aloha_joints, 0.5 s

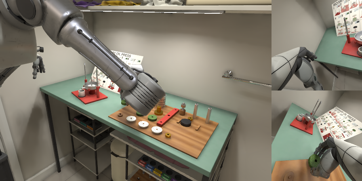R joints 8 53 -35 117 46 -50 1, 508 -278 914, 0 1 -100, 72 69 1, 43, tips 14 21 134, 26 79 135, 6 80 135, -11 44 64. L joints -6 13 -36 144 -30 -115 55, 370 236 1032, 0 0 -100, -82 -57 0, 104, tips 9 10 133, 25 -112 135, 6 -113 135, -11 -113 131. Torso joints 903. Base. Camera -316 -718 1370, 84 38 -38, 43 -90 3
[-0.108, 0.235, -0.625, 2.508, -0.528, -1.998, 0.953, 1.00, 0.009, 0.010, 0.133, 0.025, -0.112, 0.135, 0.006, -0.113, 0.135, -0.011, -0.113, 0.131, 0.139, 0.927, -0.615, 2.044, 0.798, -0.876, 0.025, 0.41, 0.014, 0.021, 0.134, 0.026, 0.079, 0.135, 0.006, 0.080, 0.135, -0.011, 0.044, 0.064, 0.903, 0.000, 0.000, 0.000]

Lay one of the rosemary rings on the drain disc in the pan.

[-0.112, 0.235, -0.625, 2.506, -0.528, -1.993, 0.955, 1.00, 0.009, 0.010, 0.133, 0.025, -0.112, 0.135, 0.006, -0.113, 0.135, -0.011, -0.113, 0.131, 0.321, 0.848, -0.760, 2.171, 0.875, -1.043, -0.069, 0.27, 0.015, 0.038, 0.130, 0.025, 0.070, 0.133, 0.006, 0.072, 0.133, -0.011, 0.045, 0.061, 0.904, 0.000, 0.000, 0.000]
